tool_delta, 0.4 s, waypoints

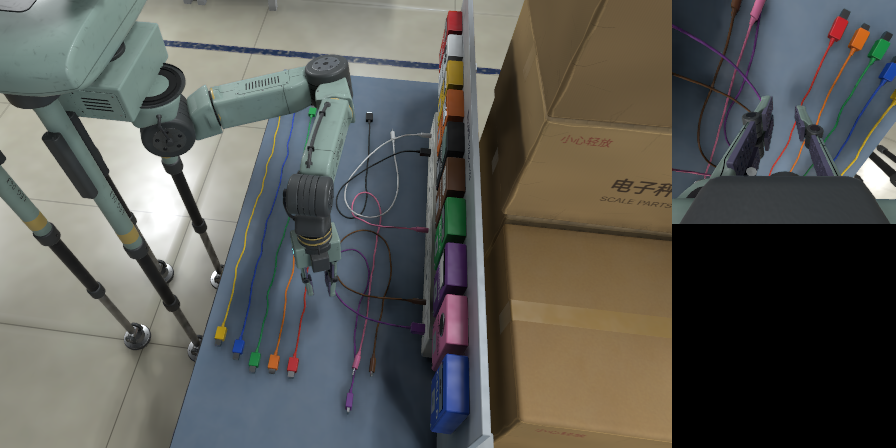R -31 883 457, 4 99 -16, -97 0 -24, 28. Base. Camera 975, 0 82 57, 100 0 0

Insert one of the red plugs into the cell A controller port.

R586572534493501536500 B500500500
